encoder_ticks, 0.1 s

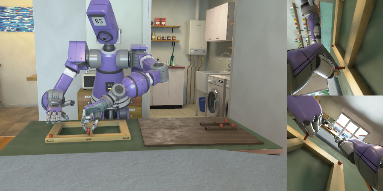R joints 48 27 -16 99 21 -47 12, 640 -195 889, 47 9 -88, 87 16 47, 30, tips 55 104 74, 27 143 97, 4 153 102, -17 145 98. L joints 106 21 -100 78 50 -17 -25, 664 -59 910, 77 -6 -64, 5 100 -3, 2, tips 15 -35 125, 16 -61 126, 6 -44 69, -10 -41 61. Torso joints 421. Base. Camera 1775 82 1243, -98 8 -17, 8 100 1
2597,2352,1861,3176,2285,1517,2189,30,55,104,74,27,143,97,4,153,102,-17,145,98,3259,2290,909,2940,2615,1853,1769,2,15,-35,125,16,-61,126,6,-44,69,-10,-41,61,421,0,0,2048

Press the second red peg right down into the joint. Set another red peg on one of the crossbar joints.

2597,2352,1860,3176,2285,1517,2189,30,55,104,74,27,143,97,4,153,102,-17,145,97,3250,2290,912,2933,2610,1865,1768,0,16,-40,124,17,-56,124,6,-44,69,-10,-41,61,421,0,0,2048
